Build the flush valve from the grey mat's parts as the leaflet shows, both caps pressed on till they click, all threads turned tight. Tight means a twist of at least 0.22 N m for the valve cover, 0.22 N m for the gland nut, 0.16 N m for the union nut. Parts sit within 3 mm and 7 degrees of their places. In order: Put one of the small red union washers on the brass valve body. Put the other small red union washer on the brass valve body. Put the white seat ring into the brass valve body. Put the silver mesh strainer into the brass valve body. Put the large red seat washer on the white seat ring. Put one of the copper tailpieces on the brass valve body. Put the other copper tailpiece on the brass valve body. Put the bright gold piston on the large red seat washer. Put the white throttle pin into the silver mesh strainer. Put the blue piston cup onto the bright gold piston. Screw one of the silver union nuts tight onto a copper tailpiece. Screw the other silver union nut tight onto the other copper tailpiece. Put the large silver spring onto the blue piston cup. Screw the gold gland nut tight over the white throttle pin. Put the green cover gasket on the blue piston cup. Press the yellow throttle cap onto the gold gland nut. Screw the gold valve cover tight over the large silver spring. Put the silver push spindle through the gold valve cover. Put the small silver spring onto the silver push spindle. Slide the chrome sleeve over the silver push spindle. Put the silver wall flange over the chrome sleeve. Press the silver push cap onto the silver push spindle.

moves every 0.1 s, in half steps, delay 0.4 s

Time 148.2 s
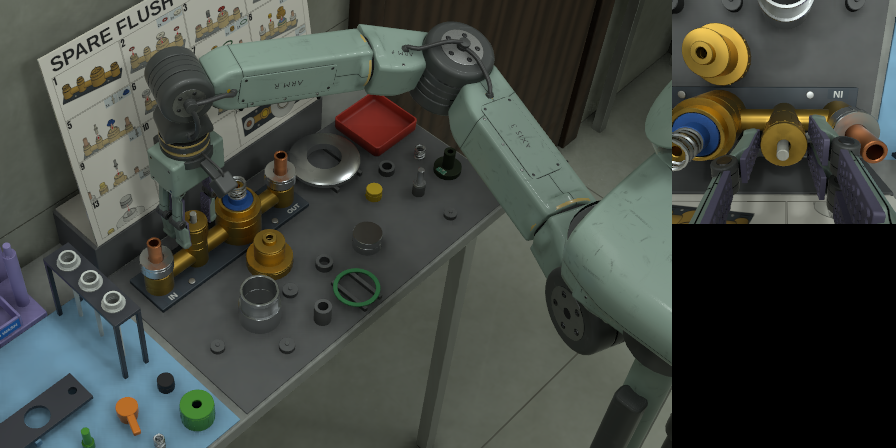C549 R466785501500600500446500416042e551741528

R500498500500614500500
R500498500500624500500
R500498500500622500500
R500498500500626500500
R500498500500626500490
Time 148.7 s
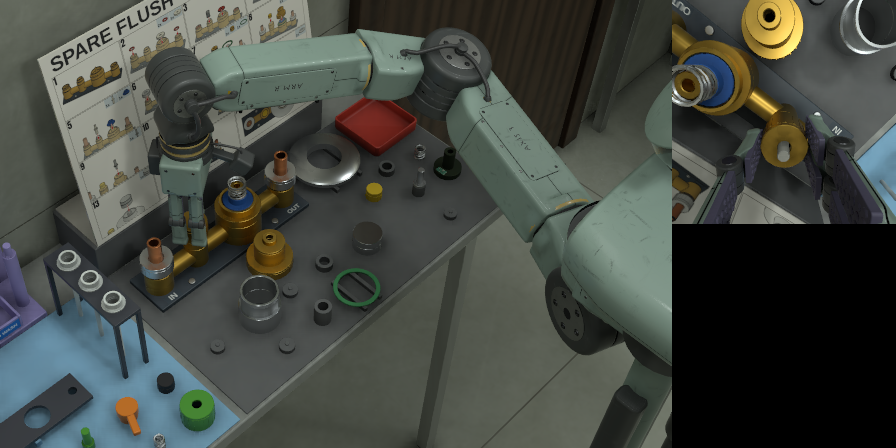C549 R466785501500600500467500406037e551741528

R499498502500626500500
R497498501500624500500
R497498501502624501500
R497498501502626501500
R497498501500624500500
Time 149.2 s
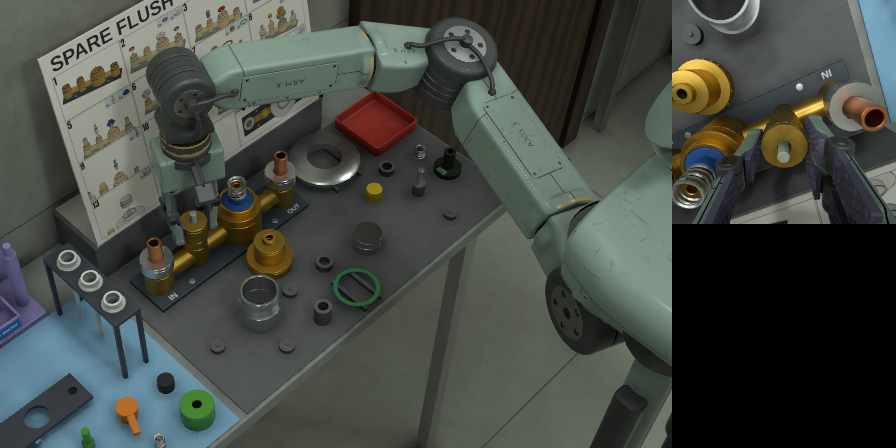C549 R467785501500600499401500487036e552736527

R497498501500626500500
R497498501500618500500
R497498501500576500500
R496498503502532501500
hold
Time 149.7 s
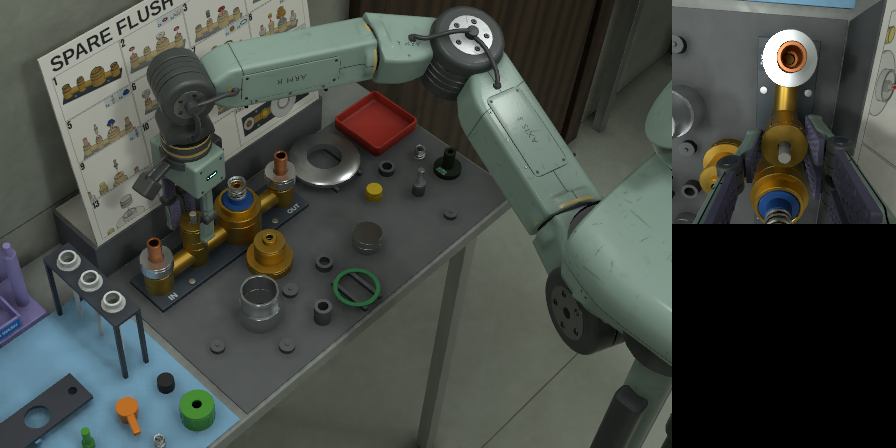C549 R467785501500600500452500587036e553730526

hold
R496498503501452503510
R496498503499402502506
R501500503500376500500
R502500501502376501500
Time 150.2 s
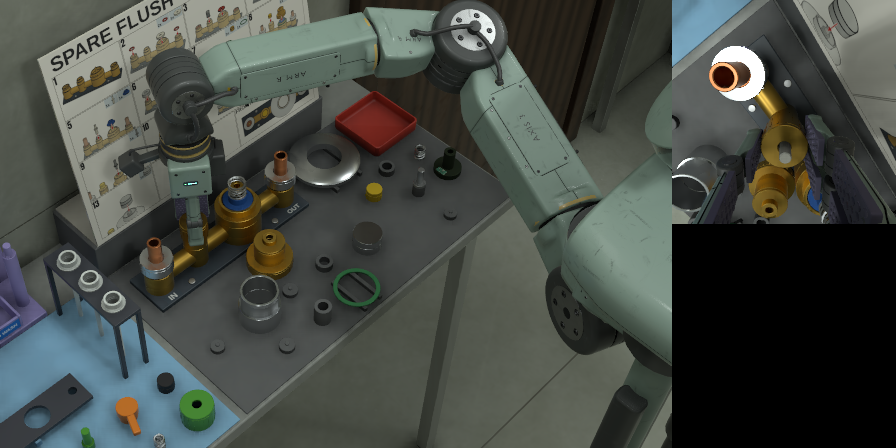C549 R467785500501600500484500599036e553728525

R501500498502374501500
R500500500500374500500
R500500500501374498500
R500500500500376500500
R499500497500374500500
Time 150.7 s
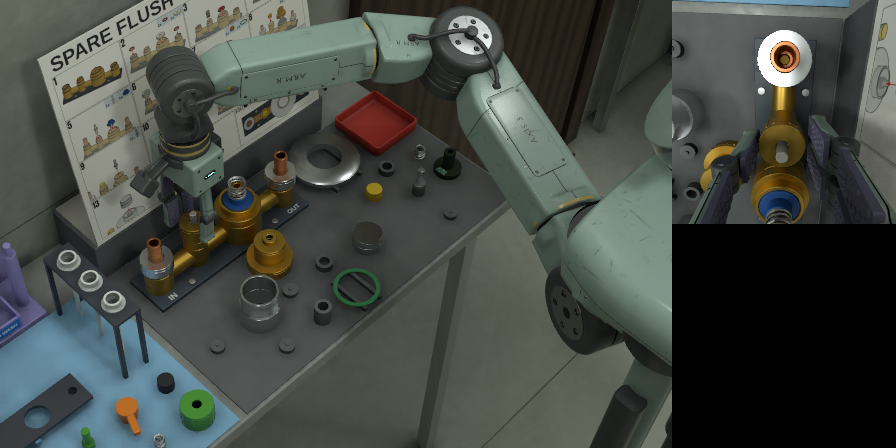C549 R466785501499600500414499552042e553734527

R500502500500376500500
R500500500500376500500
R500500500500374500500
R498500499500378500500
R500500500502394501487
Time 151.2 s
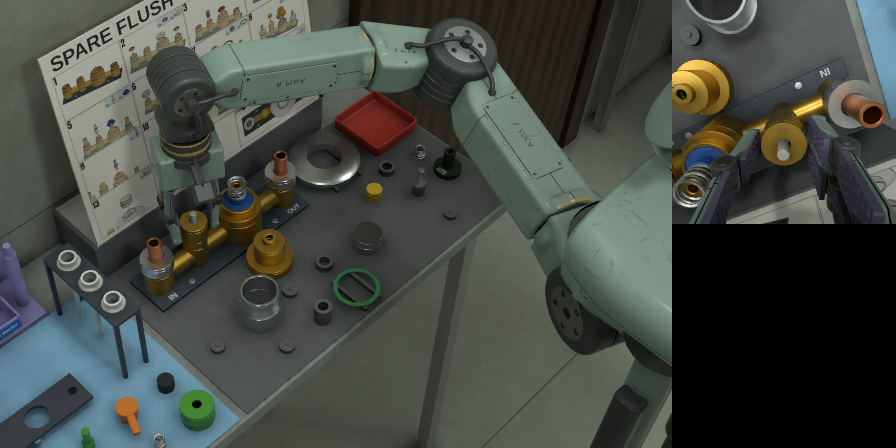C549 R466785501500600500421500438042e551740528

R500500500502474501500
R500500500500562500500
R499500502500614500500
R500500500500624500500
R500500500500626500500
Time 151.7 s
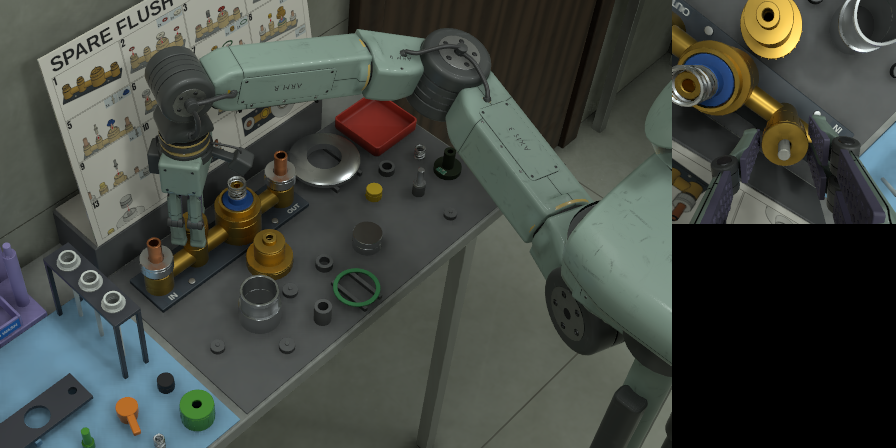C549 R466785501500600500499500400039e550743528

R500500500500626500490
R500500500500626500500
R500500500500624500500
R498500499500628500500
R497500501500626500500
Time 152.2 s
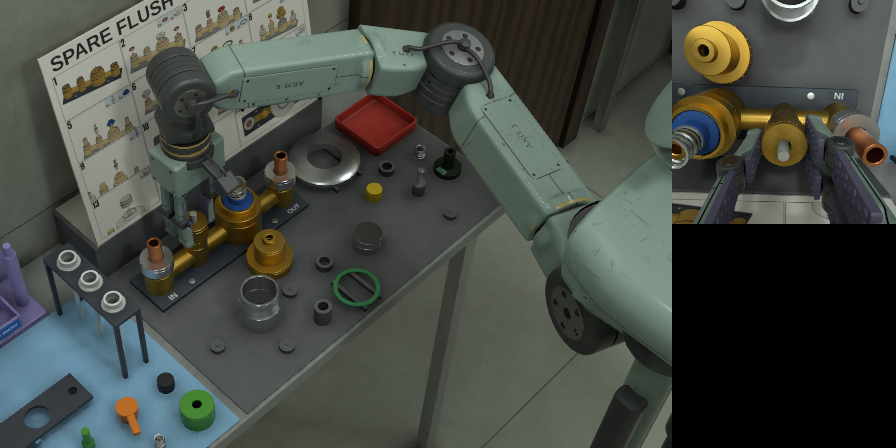C549 R466785501500600500416500446036e551739528

R497500501500624500500
R497500501500624500500
R497500501500624500500
R497500501500608500510
R497500501500526500507
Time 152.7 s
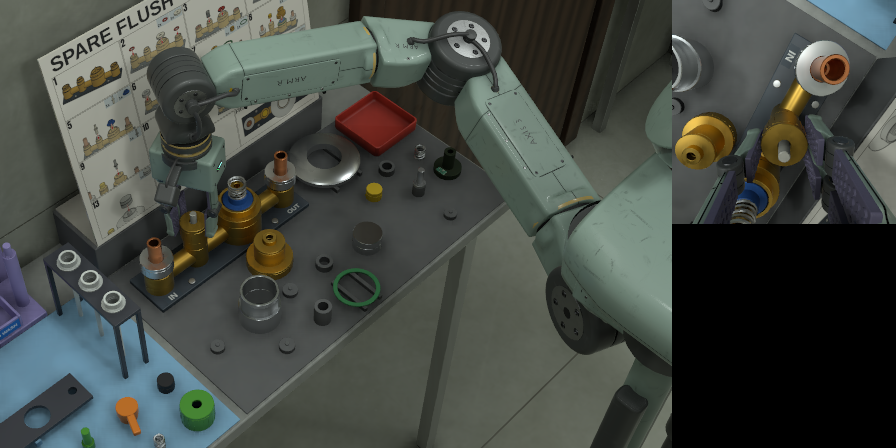C549 R467785501500600500414500550036e553733527

R497500501500436500500
R499500502500384500500
R500500500500374500500
R500500500500372500500
R501500498500374500500
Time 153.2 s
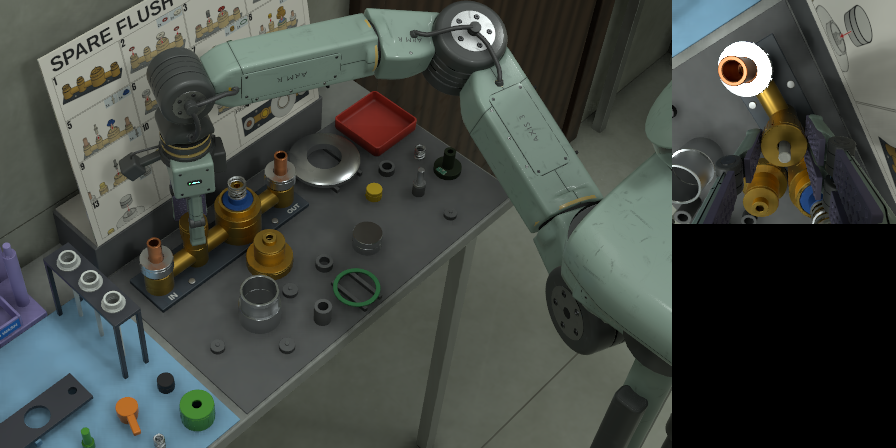C549 R466785501500600500462500592043e553731526

R500500500500370500500
R500500500500372500500
R500500500500372500500
R500500500500372500500
R500500500501370498500
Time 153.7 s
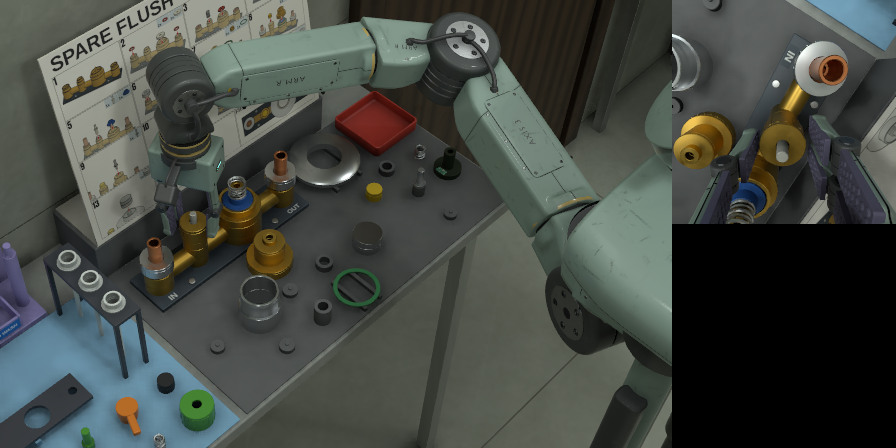C549 R466785501500600500400500508043e552737528

R500500500500388500486
R500500500500470500500
R499500502502564501500
R500500500502618501500
R500500500500626500500
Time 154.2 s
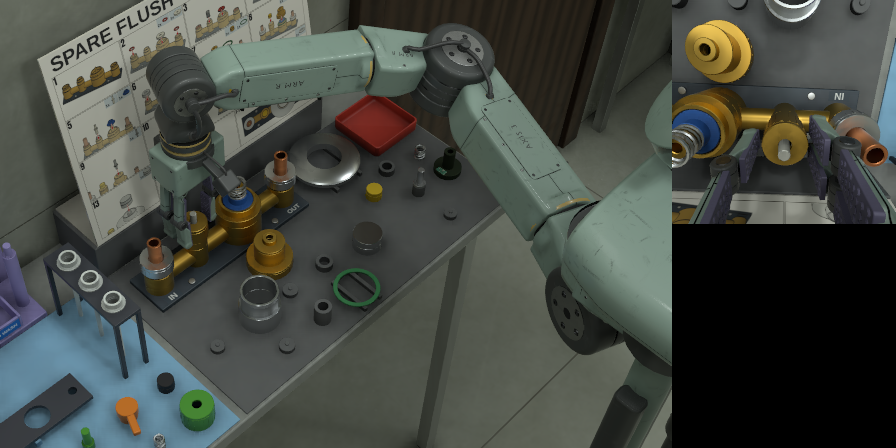C549 R466785501500600500450500414043e550742528

R500500500500630500500
R498500499500628500490
R497500501500628500500
R497500501500630500500
R497500501500628500500
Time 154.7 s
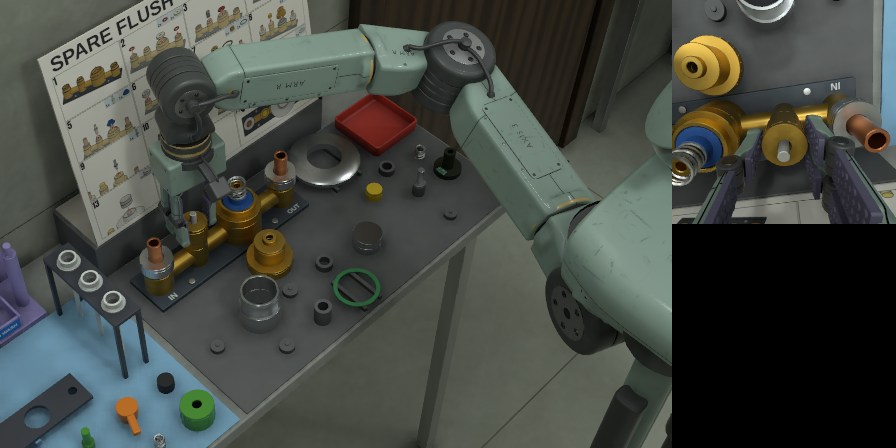C549 R467785501500600500408500461036e552738528

R497500501500626500500
R497500501500626500500
R497500501500620500500
R496500503500580500500
R496498503500532500500
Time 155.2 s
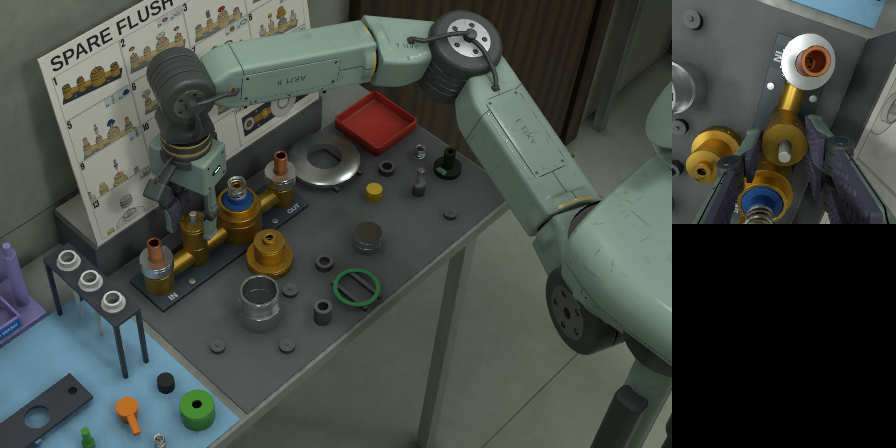C549 R467785501500600500425500566036e553732526

hold
hold
R496498503501450503510
R496498503501400503506
R499500502500372500500
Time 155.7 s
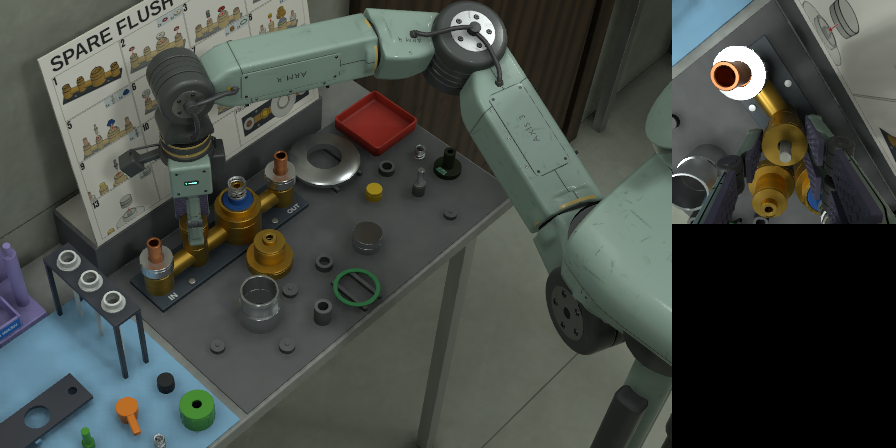C549 R467785500501600500483500599036e553729525

R500502500500372500500
R500500500500374500500
R500500500500374500500
R500500500500374500500
R500500500500370500500
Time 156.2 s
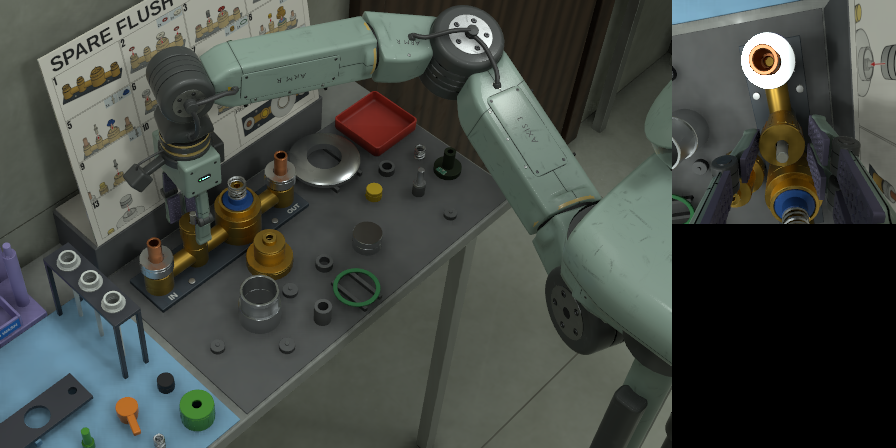C549 R466785501500600500419500559042e552734527

R500500500500372500500
R501500498500374500500
R500500500502374501500
R500500500500388500487
R500500500501474498500
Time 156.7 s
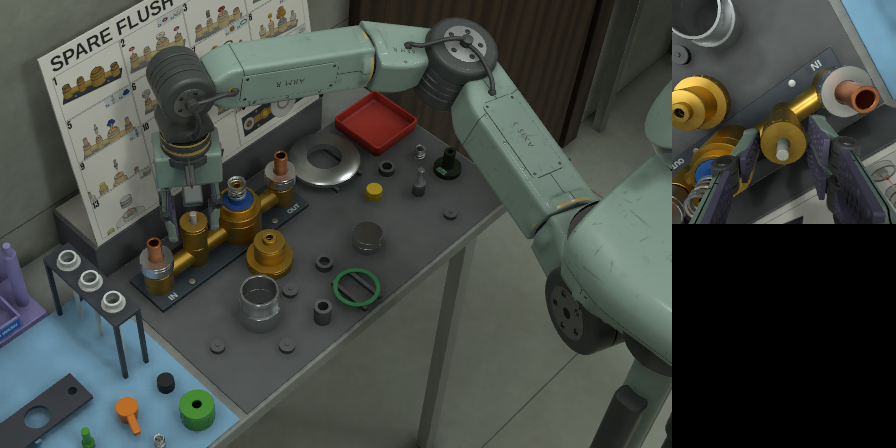C549 R466785501500600500407500462042e551740528

R500500500501564498500
R499500502502616501500
R499500502500628500500
R499500502500628500500
R499500502500630500490
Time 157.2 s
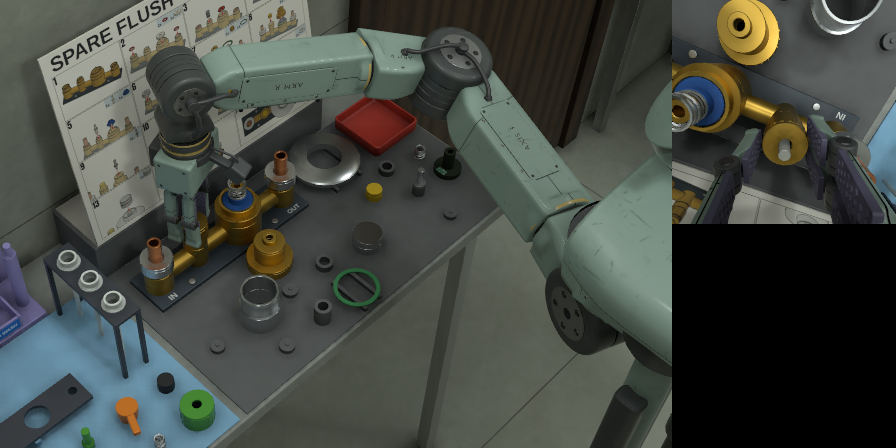C549 R466785501500600500451500413037e551741528

R499500502502626501500
R497500501502628501500
R497500501502628501500
R497500501500630500500
R499500502500628500500
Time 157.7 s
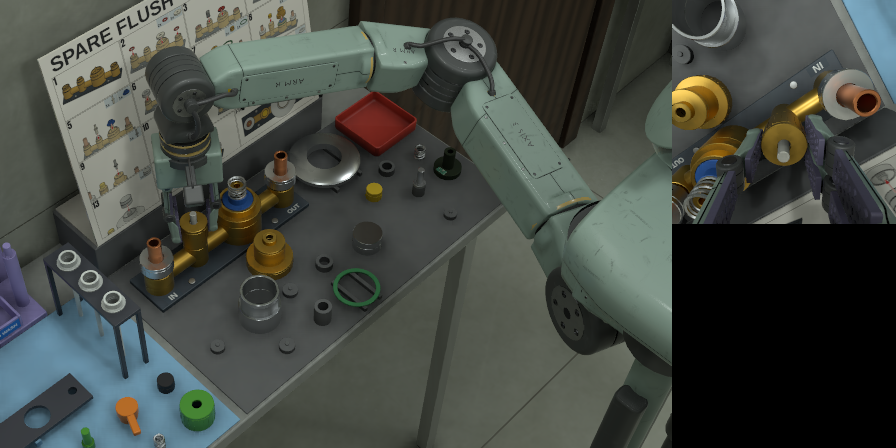C549 R467785501500600499400500505036e552736527

R499500502500612500510
R499500502502530501506
R499500502502438501500
R500500500500386500500
R500500500500374500500
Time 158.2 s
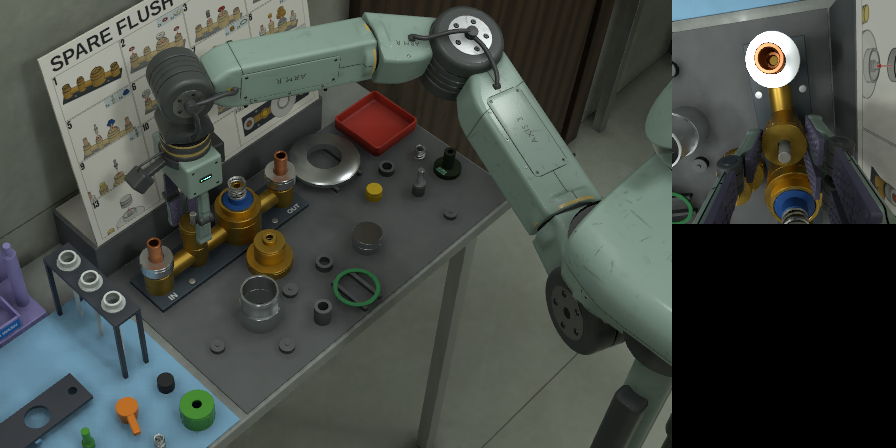C549 R467785501500600500460500592036e553730526

R500500500500370500500
R500500500500374500500
R498500499500374500500
R498500499500372500500
R500500500501372498500
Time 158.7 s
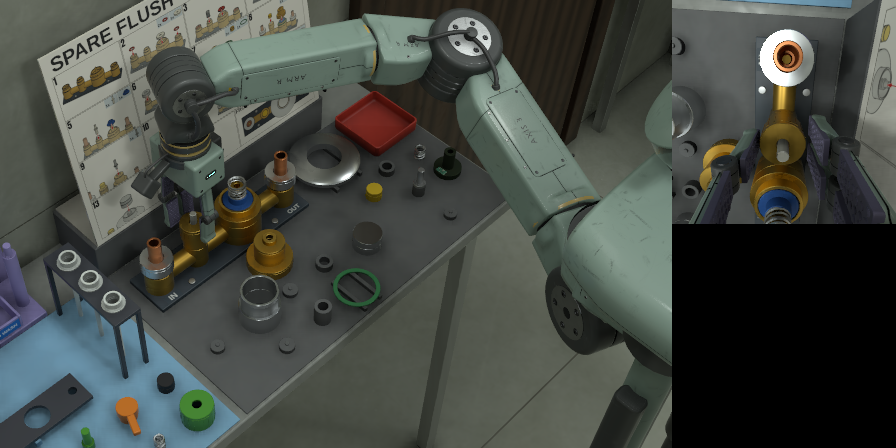C549 R466785501500600500413500549043e552735527

R500500500501372498500
R500500500500372500500
R500500500500390500487
R502500501500472500500
R500500500500564500500
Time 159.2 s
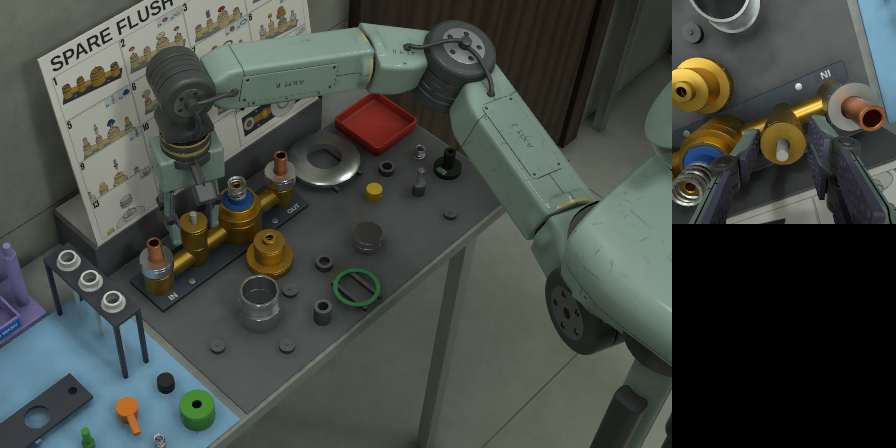C549 R466785501500600500418500443043e551741528

R500500500500614500500
R500500500500628500500
R500500500500630500500
R498500499500628500490
R498500499500626500500
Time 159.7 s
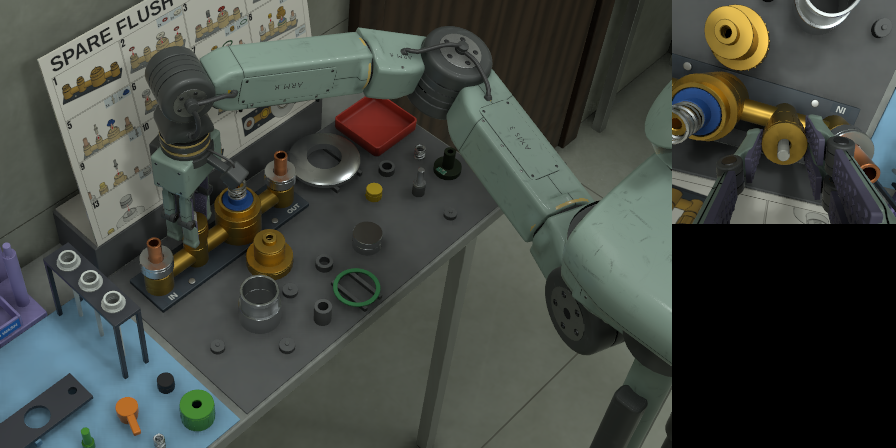C549 R466785501500600500434500425036e551741528

R497500501500626500500
R497500501500630500500
R497500501500628500500
R497500501500628500500
R497500501500612500510
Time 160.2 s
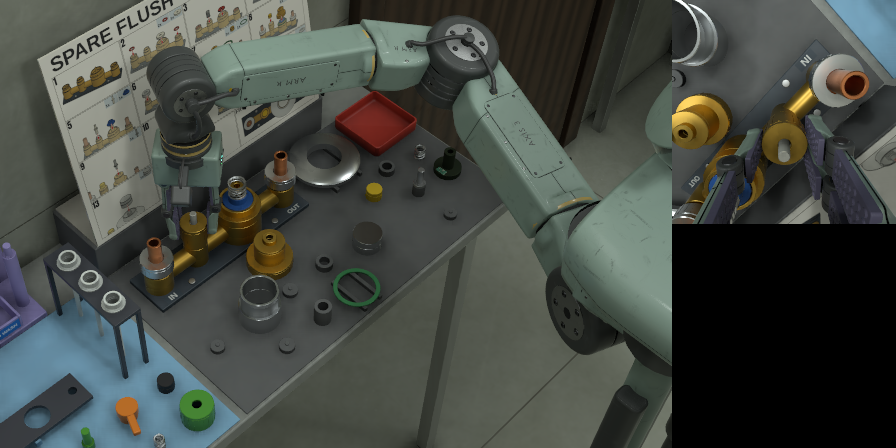C549 R467785501500600500404500527036e552735527

R496500503500528500507
R496500503500438500500
R500500500500384500500
R501500498500372500500
R500500500500374500500
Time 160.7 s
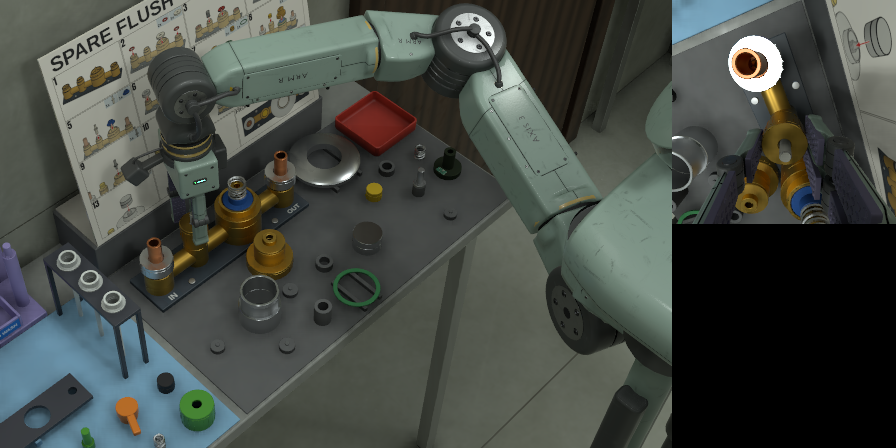C549 R467785501500600500473500596039e553730526

R500500500500372500500
R500500500502374501500
R500500500502370501500
R500500500500372500500
R500500500501370498500
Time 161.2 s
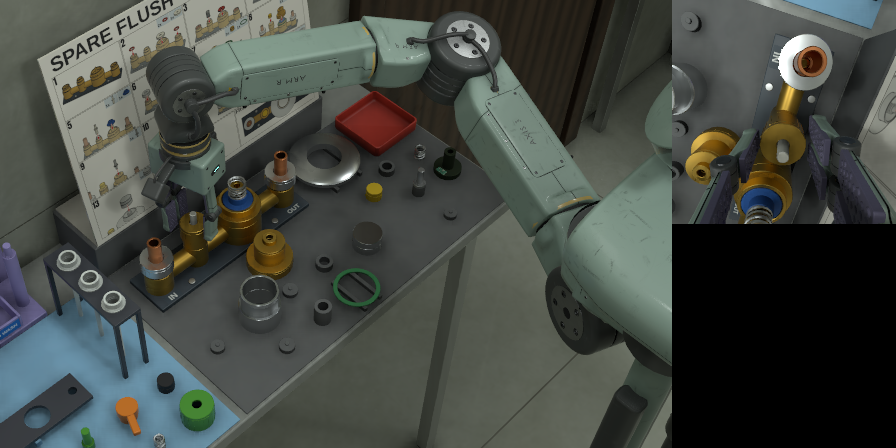C549 R466785501500600500405500530043e552737527

R500500500501372498500
R499500497500388500486e497508501
R500502500500472500500e508474497
R502500501500564500500
R500498500500616500500
